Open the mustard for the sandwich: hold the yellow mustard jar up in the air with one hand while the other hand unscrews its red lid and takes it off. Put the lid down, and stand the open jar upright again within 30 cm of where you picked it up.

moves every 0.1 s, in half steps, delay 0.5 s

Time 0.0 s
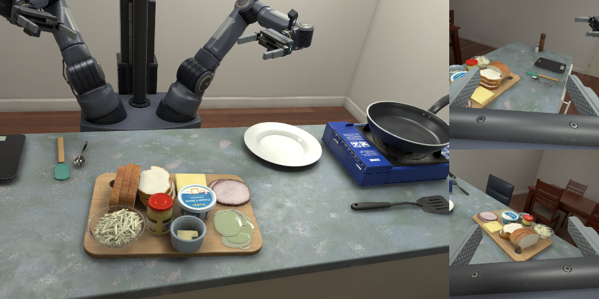C533 R397600521578507438444466425110e348607634 L533603549423507437436496577110e535599651

hold
R510506488502500502500
R528516468507502503497
R548528447511504506500
R561538432516504507500
R572542422518504508500
R571542420518504508496
R571542420518506508500
R570542422516506509500
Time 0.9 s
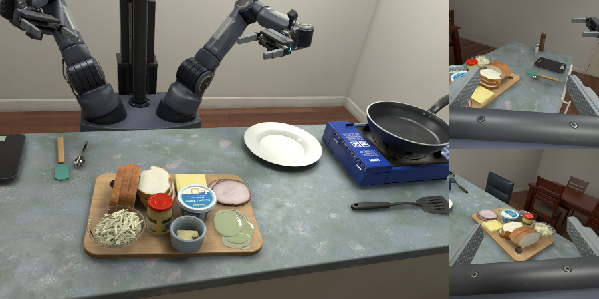C533 R402603515578511438444468424107e349602629 L533603549423507437436496577110e535599651

R572542422516506509500 L498498500
R570540422516506509497
R572542422518504508500
R570540424518504508500
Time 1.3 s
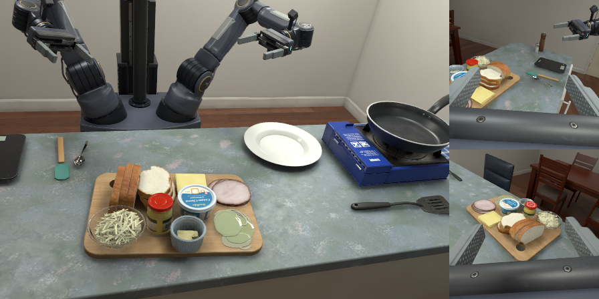C533 R417612498574525438443475422103e353589610 L533603549423507437436496577110e535599651

R570540422518506508500
R570540422516506507496
R568540425516506507500
R568538425516506509500
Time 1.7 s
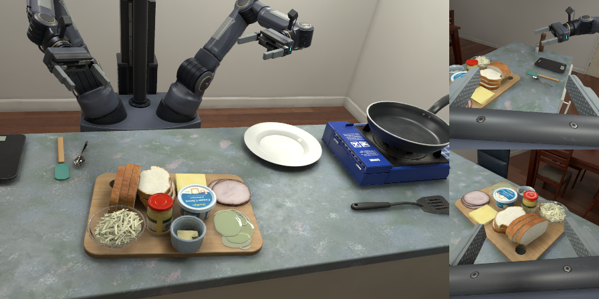C533 R433621482570538440442481421100e361581587 L533603548423507437436496577110e535599651

R570538424516506509500
R568538426516504509496
R568540425518504508500
R568540425518506508500
